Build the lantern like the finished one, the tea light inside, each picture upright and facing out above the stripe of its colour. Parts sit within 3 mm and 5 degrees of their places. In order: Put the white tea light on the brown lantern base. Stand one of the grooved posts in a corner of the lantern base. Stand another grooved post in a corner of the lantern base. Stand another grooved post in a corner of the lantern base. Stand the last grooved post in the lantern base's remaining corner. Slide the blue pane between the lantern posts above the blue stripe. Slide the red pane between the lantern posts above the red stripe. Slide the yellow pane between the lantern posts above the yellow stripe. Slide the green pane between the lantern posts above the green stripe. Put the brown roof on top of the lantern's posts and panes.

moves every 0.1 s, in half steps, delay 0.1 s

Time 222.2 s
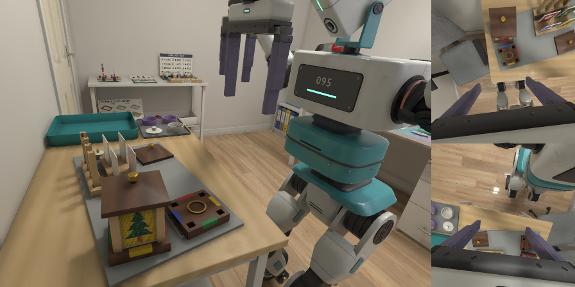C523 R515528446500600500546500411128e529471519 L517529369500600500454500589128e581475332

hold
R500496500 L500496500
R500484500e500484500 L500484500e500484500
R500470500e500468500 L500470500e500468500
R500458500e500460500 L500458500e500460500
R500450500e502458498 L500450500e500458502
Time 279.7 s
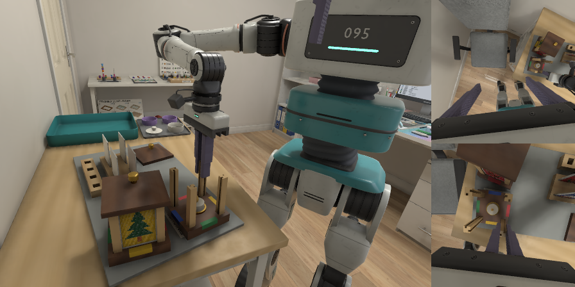C523 R496582385500600500442500581015e463506452 L546499325500600500418500557128e620445322

hold
hold
hold
hold
R500488500
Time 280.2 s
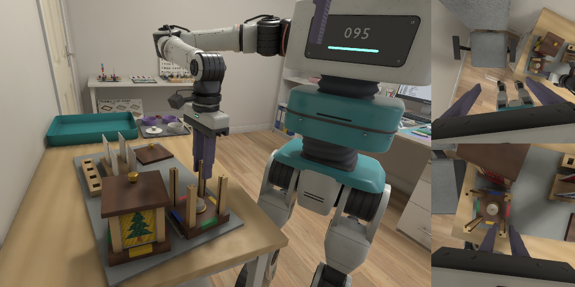C523 R496582385500600500442500581032e463506452 L546499325500600500418500557128e620445322

R500472500500500500492
R499450502
R495436504500504500500e498470506
R476450509500520500500
R453474520500540500500
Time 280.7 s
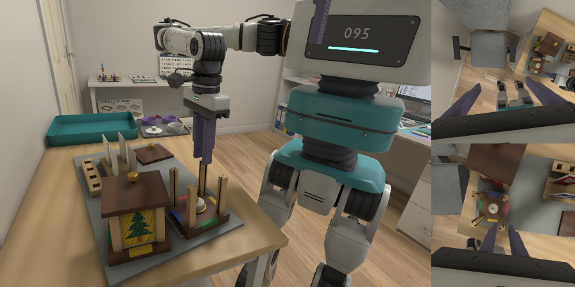C523 R495570386500600500444500583024e462501453 L546499325500600500418500557128e620445322

R427492531501564498500
R406498540501580498500
R397500546500588500500
R394500546502590501500
R394500546502590501500
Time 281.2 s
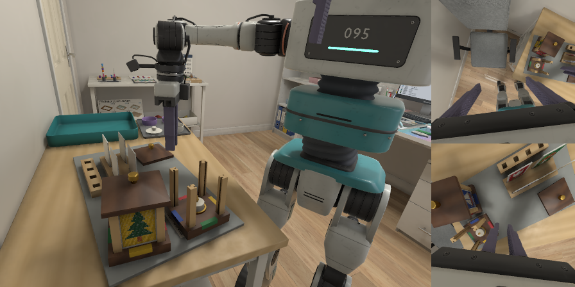C523 R472568396501600500511500599024e466499470 L546499325500600500418500557128e620445322

R395502544502588501500
R402512542500584503500
R413524537500574503500
R441528526502550501500
R468526513502526501500
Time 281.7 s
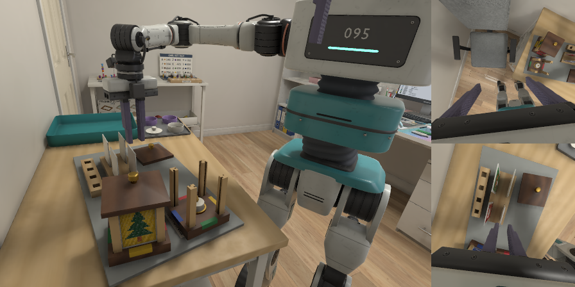C523 R445572408501600500578499563024e469498478 L546499325500600500418500557128e620445322

R486516505499510502500
R497504500499502502500
hold
hold
R500506500
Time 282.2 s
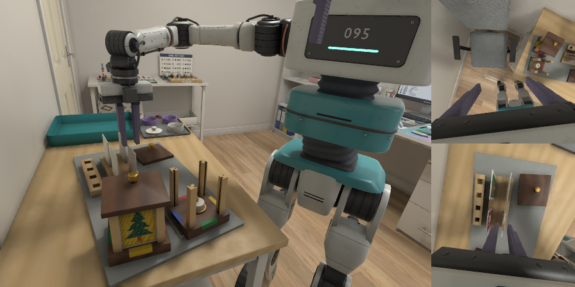C523 R442574409500600500583500556024e469499479 L546499325500600500418500557128e620445322

R502512501
R502526501
R502540501
R500544500
R500542500
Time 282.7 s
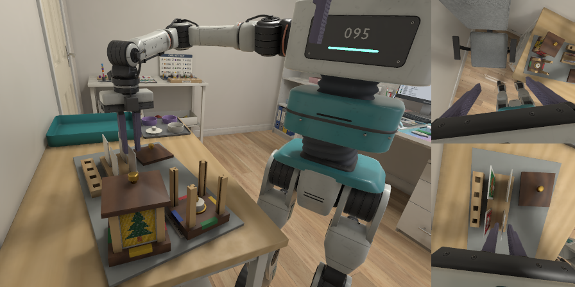C523 R443581409500600500582500557024e469499478 L546499325500600500418500557128e620445322

R500530500
R500516500
R500506500
hold
hold
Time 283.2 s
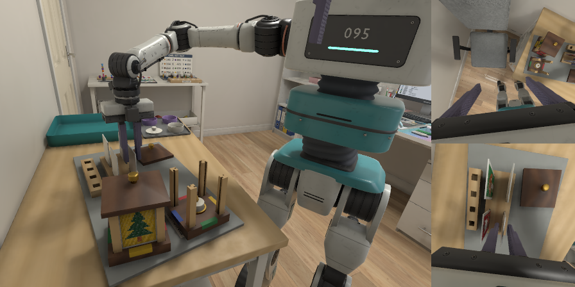C523 R443587409500600500583500557024e468501477 L546499325500600500418500557128e620445322

R500500500500500500476
hold
hold
hold
hold
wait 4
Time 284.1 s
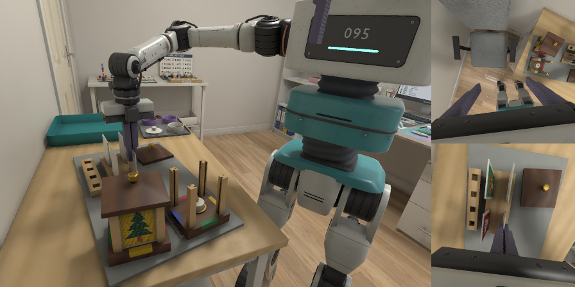C523 R443587409500600500583500556002e468501477 L546499325500600500418500557128e620445322

R502488501
R502470501
R501438498
R502408497500494500500
R511390488500476500500e497480500
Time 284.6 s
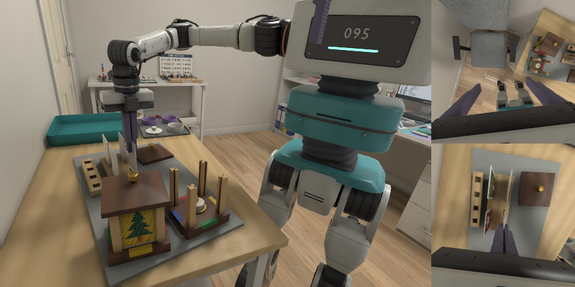C523 R443580409500600500582500557002e469499478 L546499325500600500418500557128e620445322

R522386477501454498500e492482487
R533402465503430500500e487488473
R541428458502414501500e483492463
R542460454500408500500e484496461
R543486452501406498500e485498459
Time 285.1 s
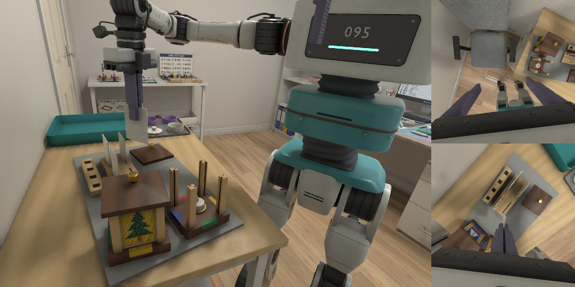C523 R451551400499600500535500594002e467495474 L546499325500600500418500557128e620445322

R543498455501406498500e487500460
R543500455498406499500e489500462
R544500453498406499500e490500460
R544500453498406499500e490500456
R543500455498406499500e492502454
